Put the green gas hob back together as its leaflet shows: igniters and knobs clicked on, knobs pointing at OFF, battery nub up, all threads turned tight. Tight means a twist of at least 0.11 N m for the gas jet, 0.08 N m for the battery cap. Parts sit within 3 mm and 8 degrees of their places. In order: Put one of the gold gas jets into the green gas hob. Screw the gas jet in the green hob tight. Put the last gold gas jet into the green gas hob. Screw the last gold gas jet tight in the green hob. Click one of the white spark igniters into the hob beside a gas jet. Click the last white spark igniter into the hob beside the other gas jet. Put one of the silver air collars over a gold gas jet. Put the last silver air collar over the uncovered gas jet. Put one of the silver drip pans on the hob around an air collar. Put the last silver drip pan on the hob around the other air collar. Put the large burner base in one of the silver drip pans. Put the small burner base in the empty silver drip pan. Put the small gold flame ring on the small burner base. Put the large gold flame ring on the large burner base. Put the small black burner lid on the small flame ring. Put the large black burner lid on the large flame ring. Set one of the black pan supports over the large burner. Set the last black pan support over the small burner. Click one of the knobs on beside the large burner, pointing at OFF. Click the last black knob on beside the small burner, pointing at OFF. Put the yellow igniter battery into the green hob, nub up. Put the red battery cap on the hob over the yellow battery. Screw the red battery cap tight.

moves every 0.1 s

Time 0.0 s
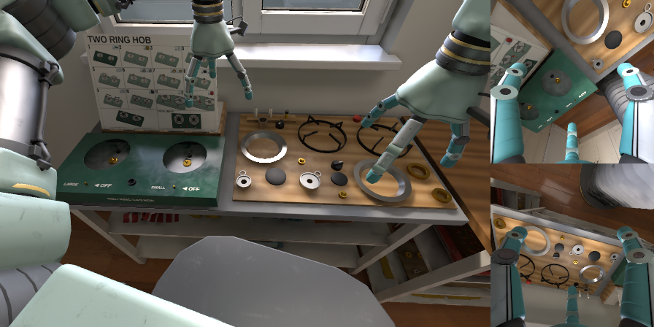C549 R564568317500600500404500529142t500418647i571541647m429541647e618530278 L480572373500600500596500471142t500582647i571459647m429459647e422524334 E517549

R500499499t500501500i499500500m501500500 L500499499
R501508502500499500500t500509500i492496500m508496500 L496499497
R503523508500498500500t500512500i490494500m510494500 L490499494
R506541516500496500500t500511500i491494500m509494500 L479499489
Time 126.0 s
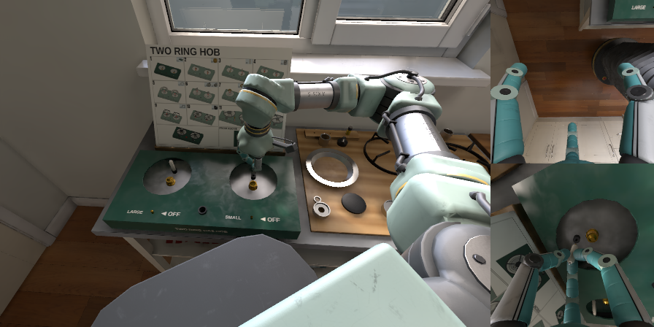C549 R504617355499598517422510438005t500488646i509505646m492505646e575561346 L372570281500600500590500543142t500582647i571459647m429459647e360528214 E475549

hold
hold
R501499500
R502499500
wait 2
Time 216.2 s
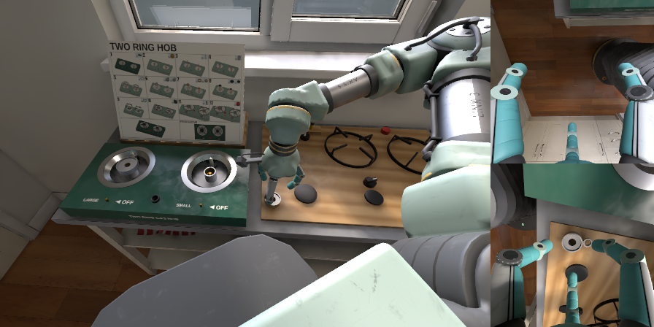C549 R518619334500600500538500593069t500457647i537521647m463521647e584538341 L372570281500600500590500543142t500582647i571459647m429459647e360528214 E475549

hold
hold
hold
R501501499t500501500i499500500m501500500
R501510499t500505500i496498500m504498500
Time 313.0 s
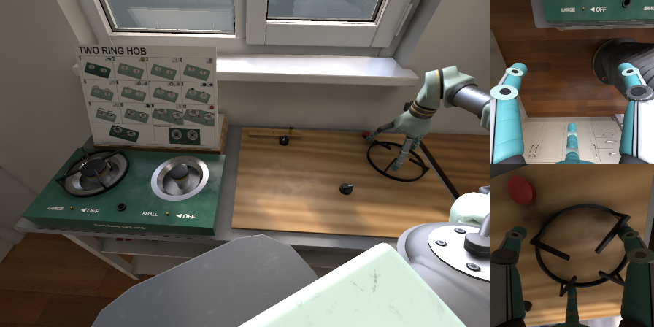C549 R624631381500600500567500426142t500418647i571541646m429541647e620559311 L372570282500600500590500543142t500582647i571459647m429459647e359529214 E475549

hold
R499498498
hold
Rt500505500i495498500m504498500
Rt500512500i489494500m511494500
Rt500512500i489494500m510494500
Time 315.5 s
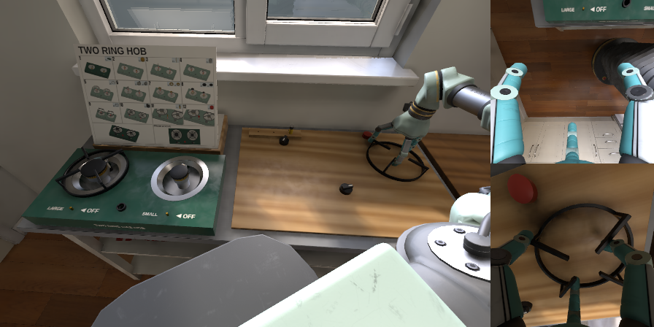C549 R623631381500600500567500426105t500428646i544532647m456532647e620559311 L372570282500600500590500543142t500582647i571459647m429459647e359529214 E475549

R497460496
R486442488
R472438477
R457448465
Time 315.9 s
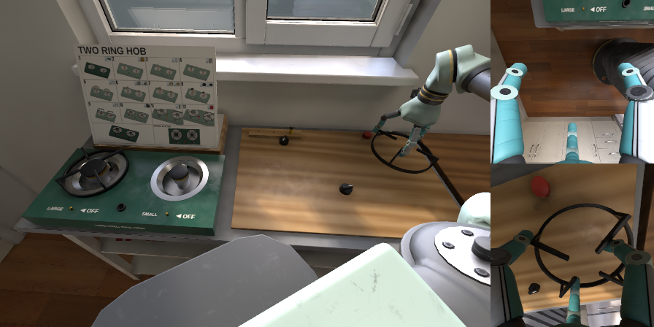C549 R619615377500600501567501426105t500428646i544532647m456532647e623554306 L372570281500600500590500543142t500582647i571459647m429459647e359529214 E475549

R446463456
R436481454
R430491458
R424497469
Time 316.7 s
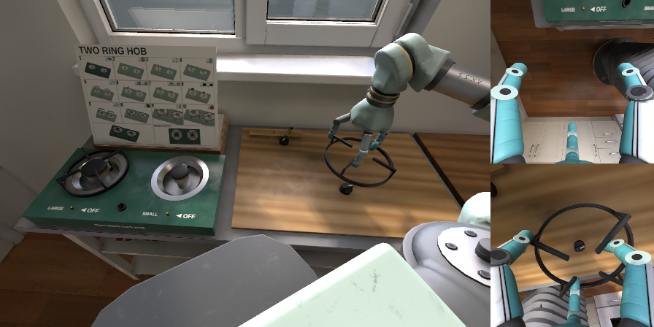C549 R570606358500600501567500425105t500428646i544532647m456532647e621555310 L372571282500600500590500543142t500582647i571459647m429459647e359529215 E475549

R417498498e453517557
R417497499
R418498499
R418498500
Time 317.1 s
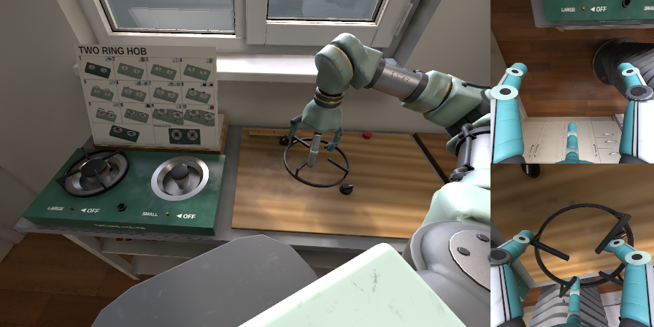C549 R540606357500600501567500425105t500428646i544532647m456532647e603561330 L372571282500600500590500543142t500582647i571459647m429459647e359529214 E475549

R418498500
R418498500
R419497501
R424498501
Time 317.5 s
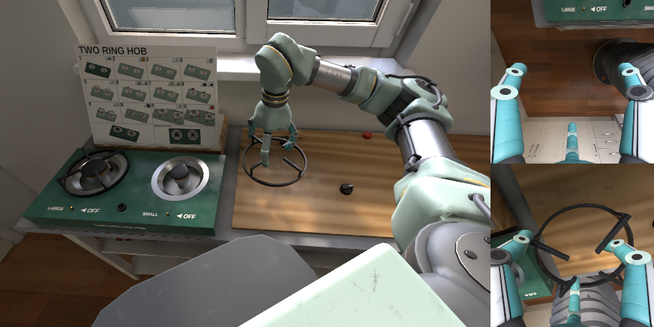C549 R511606358500600500567500425105t500428646i544532647m456532647e578563344 L372571281500600500590500543142t500582647i571459647m429459647e360529214 E475549

R431497501e433496519
R445498500e447495512
R458497500
R476498500
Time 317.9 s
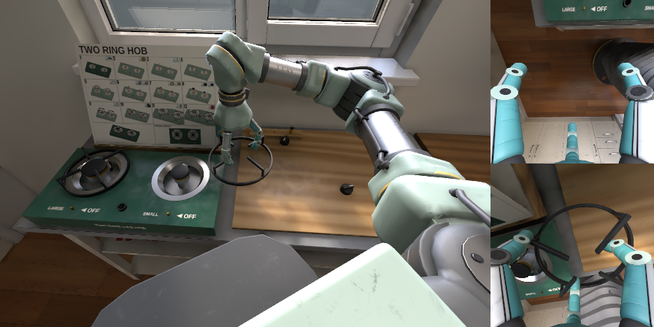C549 R489606358501600500567500425105t500428646i544532647m456532647e557562350 L373571281500600500590500543142t500582647i571459647m429459647e360529214 E475549

hold
hold
hold
hold
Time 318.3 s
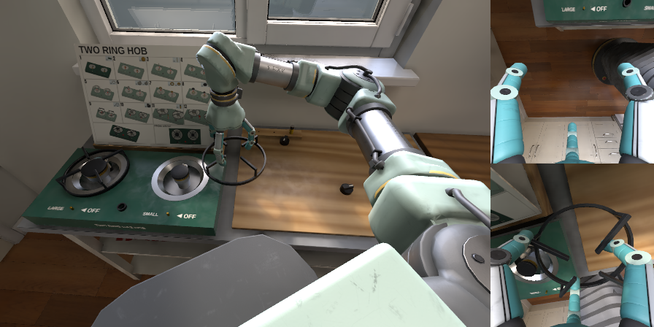C549 R486606358500600500567500426105t500428646i544532647m456532647e554562350 L373571281500600500590500543142t500582647i571459647m429459647e360529214 E475549

R501498499
hold
R502499499
hold
hold
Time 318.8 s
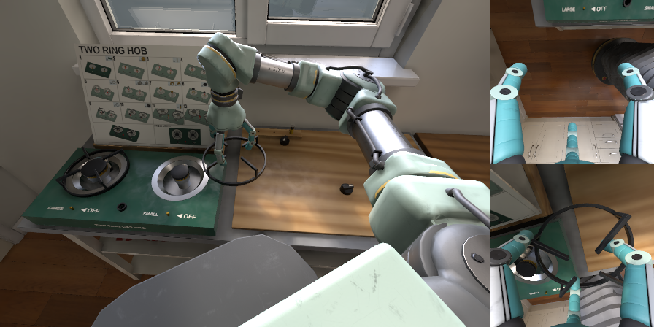C549 R486606358500600500567500426105t500428646i544532647m456532647e555562350 L373571281500600500590500543142t500582647i571459647m429459647e360529214 E475549

hold
B500501500
B502508500
B507521500
R498498499 B512535500
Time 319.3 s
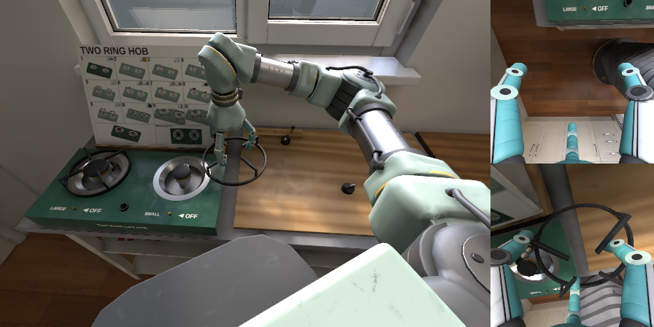C549 R485606358499600500567501426105t500428646i544532647m456532647e552562350 L372570281499600500590501543142t500582647i571459647m429459647e357529214 E475549

B515547500
B517555500
B518557500
B517553500
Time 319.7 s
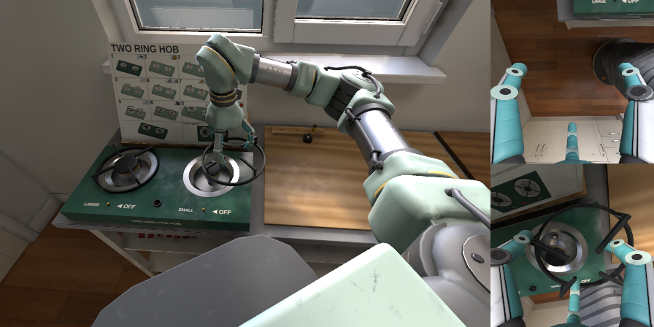C549 R486606358500600500567500426105t500428646i544532647m456532647e555562350 L372571281501600500590500543142t500582647i571459647m429459647e361529214 E475549

B514545500
B511533499
B506518499
hold
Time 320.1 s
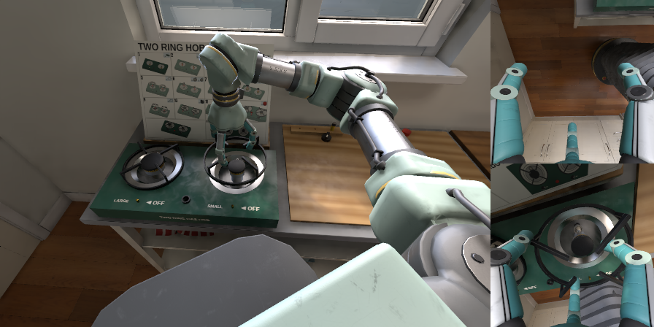C549 R488606359500600501567500425105t500428646i544532647m456532647e558562350 L374571282501600500590499543142t500582647i571459647m429459647e362528215 E475549

hold
hold
hold
hold
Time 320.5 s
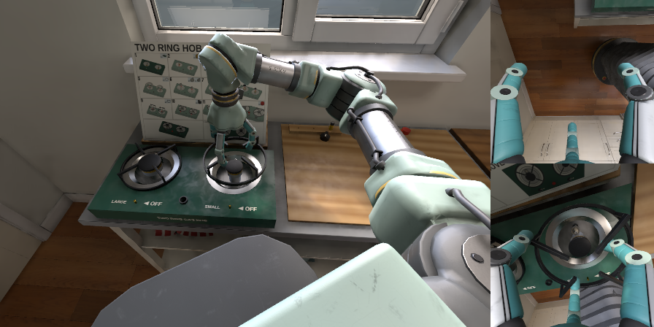C549 R486606358500600500567501426105t500428646i544532647m456532647e554562350 L372570281500600500590500543142t500582647i571459647m429459647e359529214 E475549

hold
hold
hold
hold
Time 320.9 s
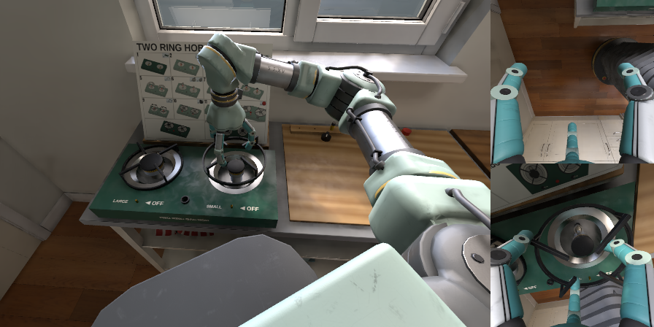C549 R486606358500600500567500426105t500428646i544532647m456532647e555562350 L373571281500600500590500543142t500582647i571459647m429459647e360529214 E475549

hold
hold
hold
hold
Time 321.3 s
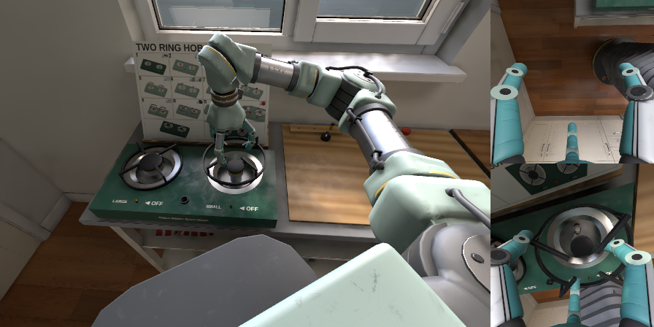C549 R486606358500600500567500426105t500428646i544532647m456532647e555562350 L372571281500600500590500543142t500582647i571459647m429459647e360529214 E475549

hold
R501498499
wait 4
R502510500
R502521500
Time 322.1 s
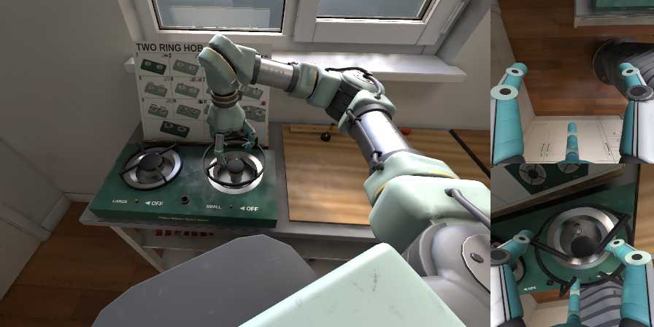C549 R486608359500600501567500426105t500428646i544532647m456532647e555562350 L373571281500600500590500543142t500582647i571459647m429459647e360529214 E475549

R503529500
R502526500500501501500
R502519499
R501512499
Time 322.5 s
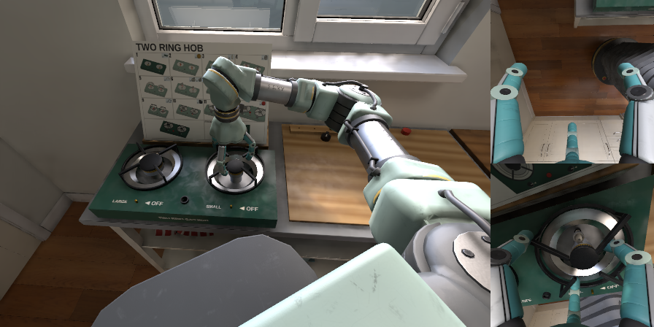C549 R487617359499600500566501425105t500428646i544532647m456532647e556569349 L373571281500600500590500543142t500582647i571459647m429459647e360529214 E475549

R501505499
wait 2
R501499499t500514503i493492500m506492500
Rt500510503i499496501m500496501
R501497499t500501502i512503501m488503501
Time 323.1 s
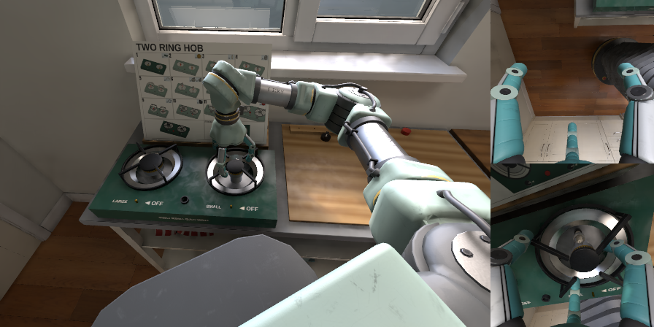C549 R486618359499600501566501425107t500427647i544533647m455533648e556570349 L373571281500600500590500543142t500582647i571459647m429459647e360529214 E475549

Rt500496501i522506500m480508500
R501496499t500496500i521508498m480507498
R501495499t500496499i515504497m486503497
R501488500t500499500i505501499m494500499
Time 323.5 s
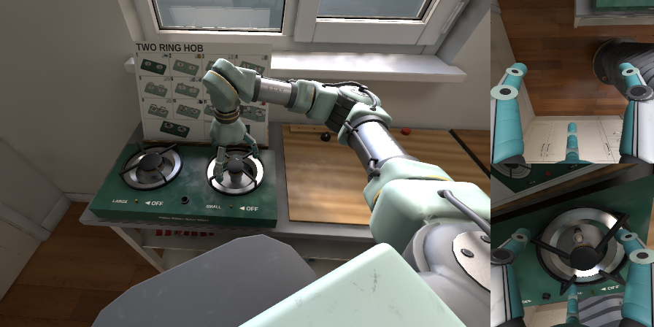C549 R486617359499600500566501425139t500423647i567540646m434539647e556570349 L372571281500600500590500543142t500582647i571459647m429459647e360529214 E475549

R501480500i501499500m498499500
R501473500t500501500
R501472499m501499500
R501480499
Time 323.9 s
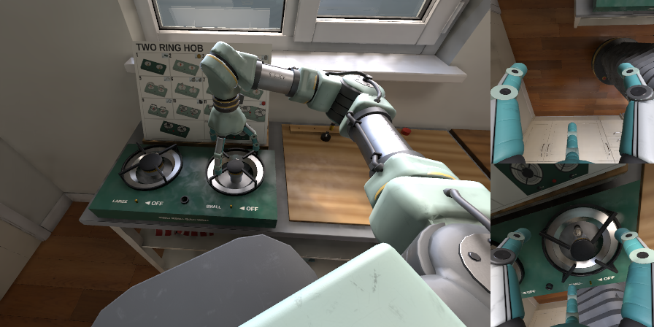C549 R486609359499600501566501425138t500423647i567539646m433538647e556564350 L373571281500600500590500543142t500582647i571459647m429459647e360529214 E475549

hold
R502497499
hold
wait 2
R512491504t500504500i496497500m504498500
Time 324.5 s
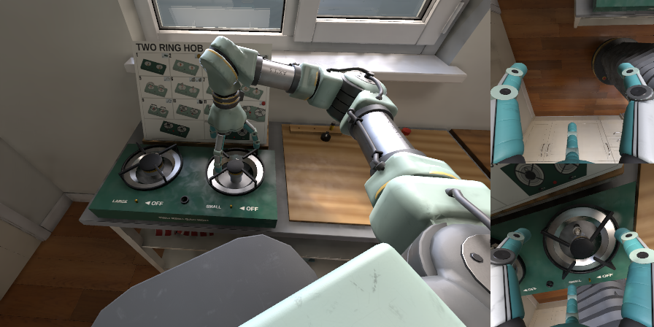C549 R487607359499600500566501425138t500423647i567539646m433538647e556563350 L372571281500600500590500543142t500582647i571459647m429459647e360529214 E475549

R525485510500503500500t500511500i489494500m510494500
R545483519500510500500t500508500i495497500m504498500
R559489525500519500500t500502500i496497501m504498501e547498490
R569494529500527500500t500497500i497498500m502499500
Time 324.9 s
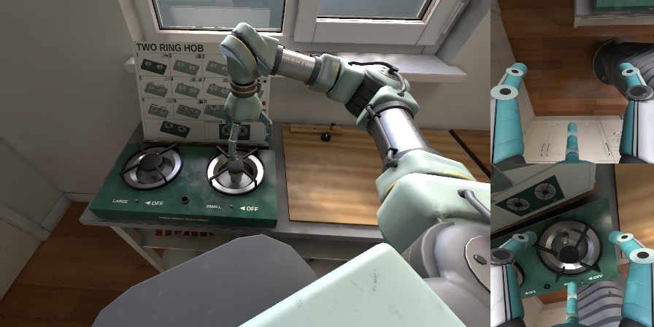C549 R500603365499600501558501418121t500432647i560534647m440535647e567560348 L373571281500600500590500543142t500582647i571459647m429459647e360529214 E475549

R572497531500532500500t500499500m503498500
R572498531500535500500t500503499m503499499
R571498530500538500500t500502500m500500499
R570499530500540500500t500506501i493496501m506497501
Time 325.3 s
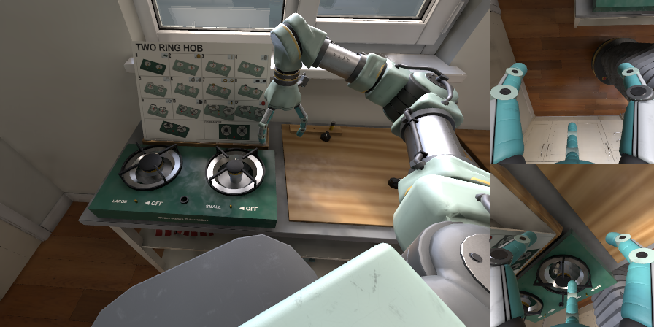C549 R525602376499600501519501402115t500433646i556532647m444533647e585560342 L372570281500600500590500543142t500582647i571459647m429459647e359529214 E475549

R570499530500541500500t500502500i500501500m500499500
R571499531500542499500t500504500i496498500m505497500
R571499530500541499500t500499499i503502499m498501499
R570503530500540499500t500499500
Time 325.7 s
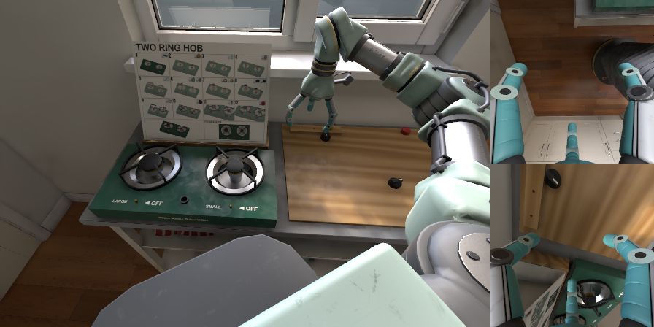C549 R550602388499600500468500405108t500436647i553531647m447530647e596559336 L372570281500600500590500543142t500582647i571459647m429459647e359529214 E475549

R569507529500538500500m497502500
R565519528500535500500i502501500
R559530525500530499500
R545542519501523499500
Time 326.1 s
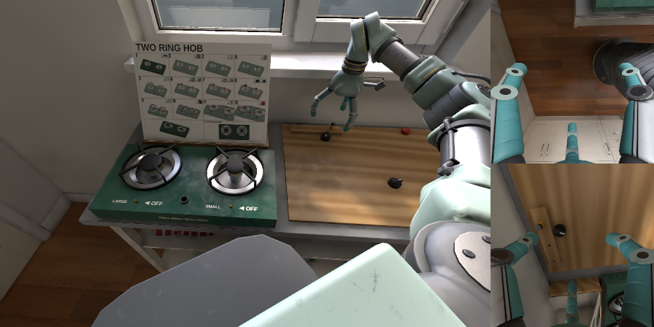C549 R574609398499600499430499429114t500435647i556533646m444532647e599561333 L372570281500600500590500543142t500582647i571459647m429459647e359529214 E475549

R531547513501516499500e494524501
R516545506501509499500e493526501
R508537502
R502521500
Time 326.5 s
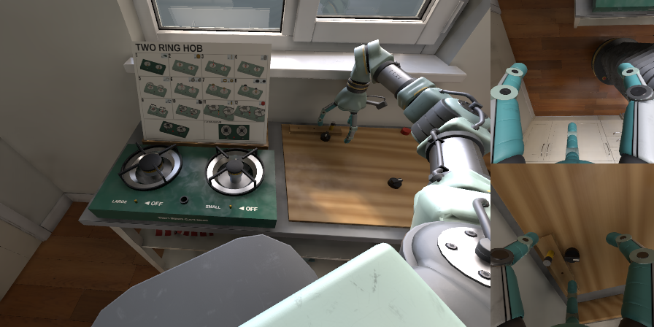C549 R582625402500600500420500440114t500435647i556533647m444532647e597569333 L372571281500600500590500543142t500582647i571459647m429459647e359529214 E475549

hold
R499500499
hold
hold
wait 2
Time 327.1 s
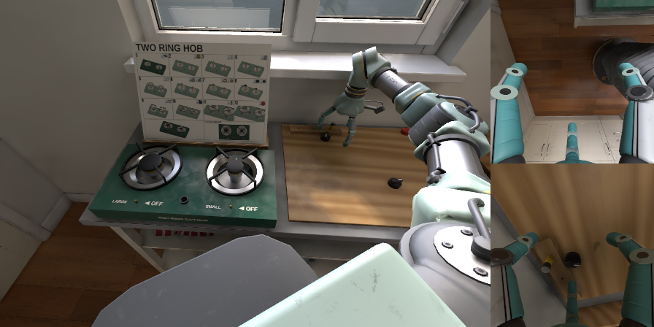C549 R582627402500600500420500440114t500435647i556533646m444532647e597570333 L372571281500600500590500543142t500582647i571459647m429459647e359529214 E475549

R498498499
hold
hold
hold
R500508498
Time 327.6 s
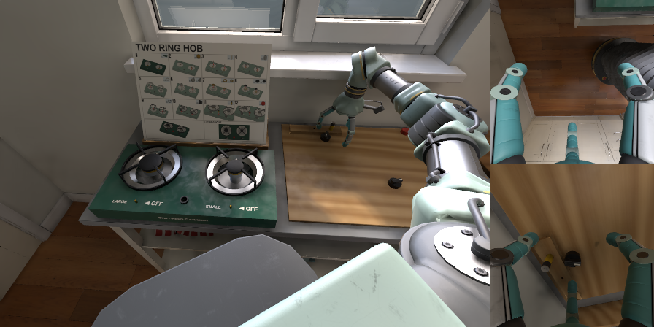C549 R582627402500600500420500440114t500435647i556533647m444532647e597570333 L372571281500600500590500543142t500582647i571459647m429459647e359529214 E475549

R500518497
R500523497
R500519498
R505510496
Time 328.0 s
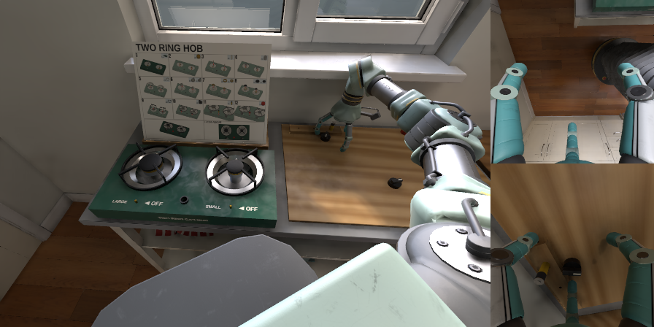C549 R582634402500600500420500440114t500435647i556533646m444532647e597573332 L372571281500600500590500543142t500582647i571459647m429459647e359529214 E475549

R511503494
R516499492
R514498492
R508496495
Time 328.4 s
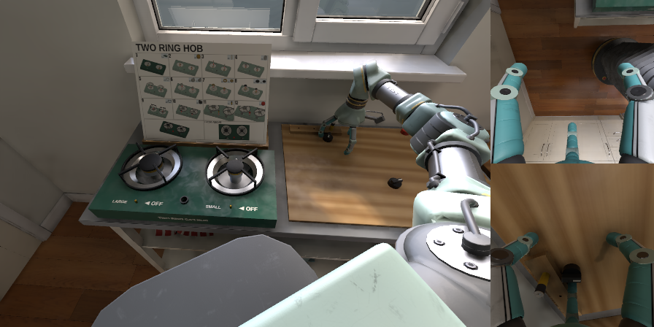C549 R586636400500600500420500440114t500435647i556533646m444533647e600574330 L372571281500600500590500543142t500582647i571459647m429459647e359529214 E475549

R502494498
R499486499
R500479499
R500477499
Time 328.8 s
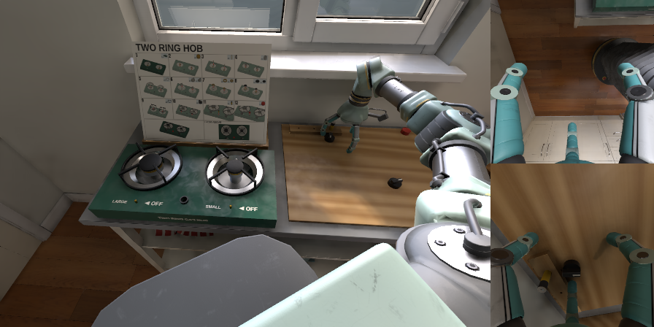C549 R587632400500600500420500440114t500435647i556533646m444533647e601572330 L372571281500600500590500543142t500582647i571459647m429459647e359529214 E475549

R500481499
hold
hold
hold
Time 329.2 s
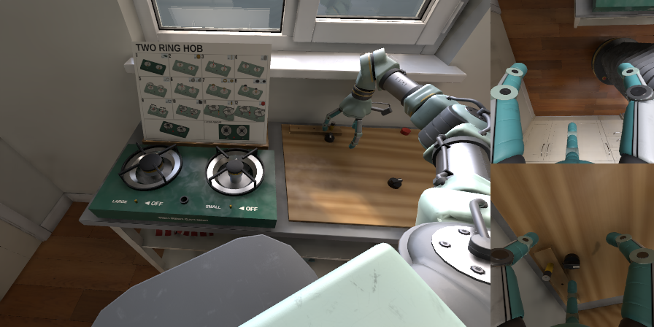C549 R587627400500600500420500440114t500435647i556533646m444533647e601570330 L372571281500600500590500543142t500582647i571459647m429459647e359529214 E475549

R499498499
hold
R498497499500501501500t500505500i496498500m504498500
R490494502501504501500t500513500i489494500m510494500
R481491507501508500500i489494500m510494500
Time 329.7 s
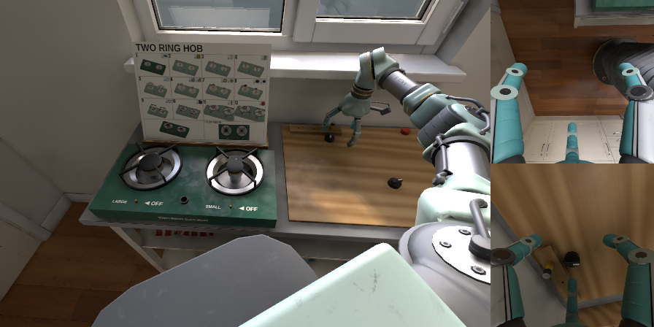C549 R585626400499600501418500442098t500444647i550529647m450529647e600569330 L372571281500600500590500543142t500582647i571459647m429459647e359529214 E475549

R476495509501509500500i490494500m510494500
R478502508501509500500t500503500i490494500m510494500
R486505505501506500500t500503500i490494500m510494500
Rt500505500i490494500m510494500
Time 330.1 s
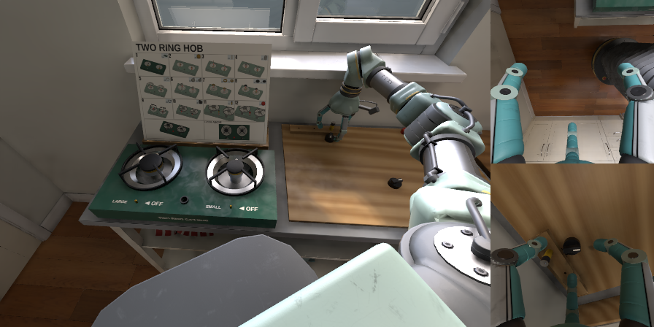C549 R578627403500600502413501450076t500449647i538522647m462522647e596571334 L372571281500600500590500543142t500582647i571459647m429459647e359529214 E475549

Rt500508500i490494500m510494500
Rt500511500i490494500m511494500
R500498498t500512500i496497500m505498500
Rt500512500i496497500m505497500
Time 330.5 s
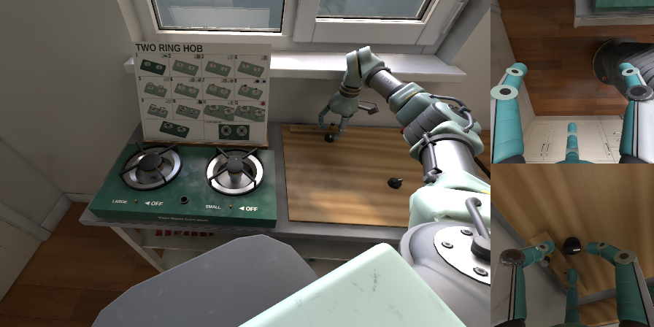C549 R578627403500600502413501451053t500462647i529516647m472517647e595571334 L372571281500600500590500543142t500582647i571459647m429459647e359529214 E475549

Rt500502499i497498499m504498499
Rt500504498i490495497m509494497
R500500499t500503500i498499500m502499500
R500506499t500508499i495498499m505497499
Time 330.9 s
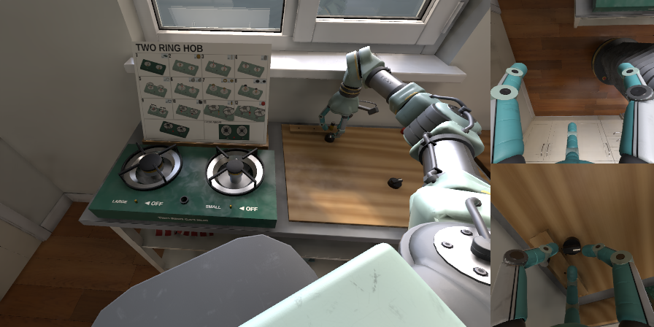C549 R578627403500600502413501451040t500468646i523513645m477513646e596571334 L372571281500600500590500543142t500582647i571459647m429459647e359529214 E475549

R500512499500499500500t500501501i503502502m496502502
R500515499t500501501
R500515499m496502501
R499513499i502501500
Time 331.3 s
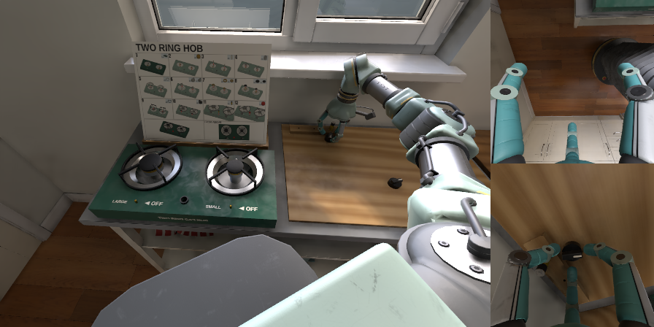C549 R578633404500600502413501450043t500470647i525515647m474515647e595573334 L372571281500600500590500543142t500582647i571459647m429459647e359529214 E475549

R499510498
R500506498
hold
hold
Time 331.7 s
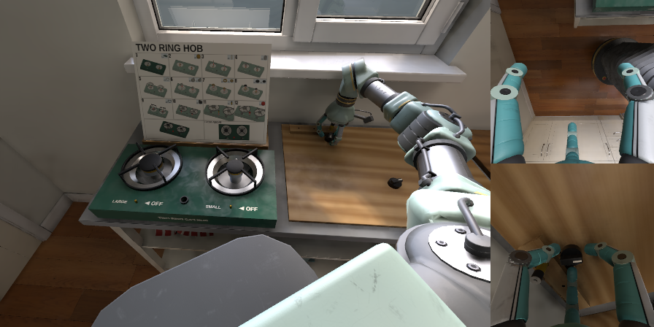C549 R578636403500600502413501450044t500470647i526515647m474515647e594575334 L372571281500600500590500543142t500582647i571459647m429459647e359529214 E475549

hold
R500498499t500505500i497498500m504498500
Rt500506500i496497500m505498500
Rt500506500m505498500
Rt500506500i496497500m505497500
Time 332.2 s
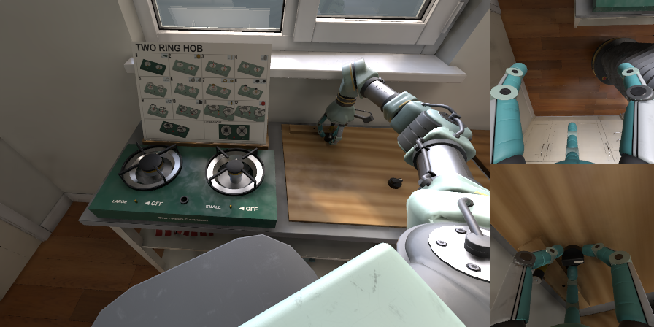C549 R578635404500600502413501450034t500476647i522513647m478513647e594575334 L372571281500600500590500543142t500582647i571459647m429459647e359529214 E475549

Rt500501500i496498500m500499500
Rt500503499i499499500m502498499
Rt500511495i489494495m512493494
Rt500518491i480489489m522487488
Rt500520490i477487486m524486486
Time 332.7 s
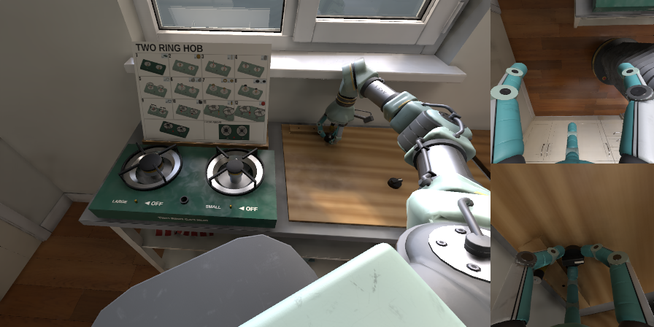C549 R578635404500600502413501450030t500478646i521512646m479513646e594575334 L372571281500600500590500543142t500582647i571459647m429459647e359529214 E475549

Rm524485486
R500496499i478487488
R500481499t500516493i482489491m521486489
R498462498500499500500t500515494i483490492m519487490
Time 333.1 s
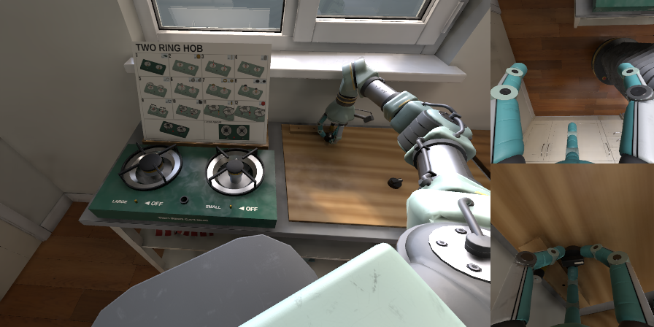C549 R578634403500600501413501450030t500479646i520511646m480513646e594574334 L372571281500600500590500543142t500582647i571459647m429459647e359529214 E475549

R487443493500495500500
R473437485500490500500
R455445476500484500500
R441461469500480500500t500518492i480489490m522486488
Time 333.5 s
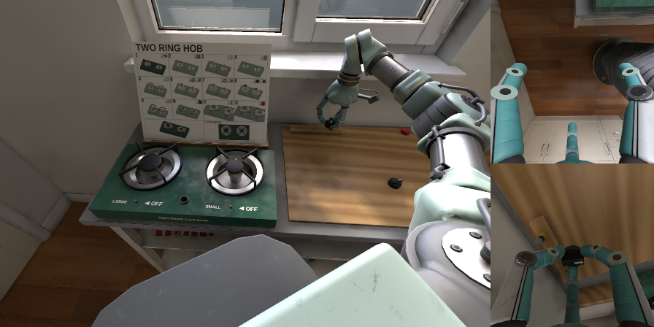C549 R570614400500600502419501441030t500478647i520511646m479513646e597565334 L372571281500600500590500543142t500582647i571459647m429459647e359529214 E475549

R432478465499476500500t500520491i477488488m524484486
R428489463499474500500t500522489i475487485m527483483
R426495463499472500500t500521489
R426498462499471500500 L500499499
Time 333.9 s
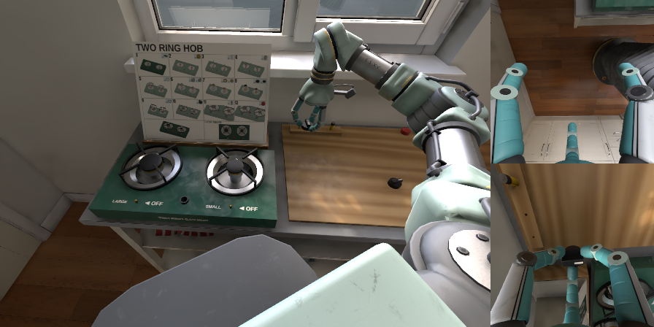C549 R545609387500600502441501419029t500479646i520512645m479513646e593564337 L372571281500600500590500543142t500582647i571459647m429459647e359529214 E475549

R426499462499470500500i476486486
R427499462499468500500
R427499462499467500500
R427499462499467500500
